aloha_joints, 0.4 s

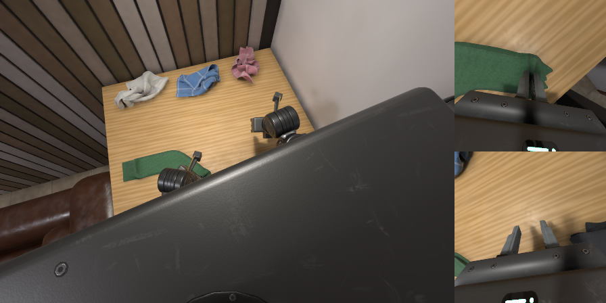R joints -12 20 -21 127 28 -85 20, 391 -289 912, 45 -8 -89, -32 -94 -8, 40. L joints -13 -4 -32 108 -5 -82 -27, 310 -10 839, 16 -31 -94, -88 -47 0, 7. Torso joints 902. Base. Head -24 68. Camera 101 -23 1572, 34 -15 -93, -41 -91 0
[-0.221, -0.072, -0.560, 1.883, -0.093, -1.432, -0.480, 0.06, -0.218, 0.354, -0.362, 2.211, 0.481, -1.478, 0.347, 0.37, 0.902, 0.000, 0.000, 0.000, -0.418, 1.185]

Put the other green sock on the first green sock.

[-0.183, -0.012, -0.645, 1.927, -0.038, -1.464, -0.409, 0.07, -0.216, 0.359, -0.367, 2.212, 0.480, -1.480, 0.356, 0.37, 0.902, 0.000, 0.000, 0.001, -0.418, 1.185]
